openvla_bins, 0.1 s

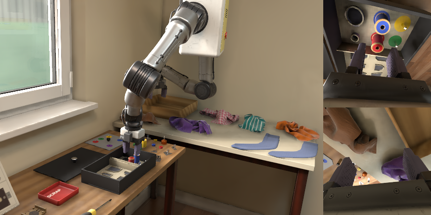R -30 -72 1952, -6 96 26, 79 -11 60, 94. L -131 190 1407, -6 96 26, 90 17 -41, 44. Base. Camera 638, 6 -96 -26

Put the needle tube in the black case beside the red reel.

128 128 128 128 128 128 255 128 121 140 128 128 128 107 128 128 128
